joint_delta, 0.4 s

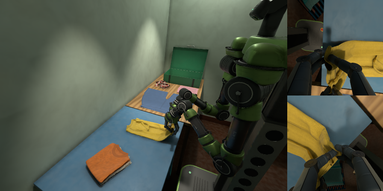R joints -28 -10 134 11 -87 168, 373 -42 101, -3 1 -100, -73 -69 2, 0, tips 0 -4 144, 12 7 147, -12 10 142. L joints -31 -12 137 -19 -91 -154, 366 87 101, -4 0 -100, 100 2 -4, 0, tips 0 -9 138, 12 -22 146, -12 -23 147. Torso joints 579. Base. Camera 246 808 742, 37 -81 -46, -90 -43 2

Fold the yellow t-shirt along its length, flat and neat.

R534618464514400508500t500524484i500475486m500491496 L559619472537412428500t500490493i500520492m500521492
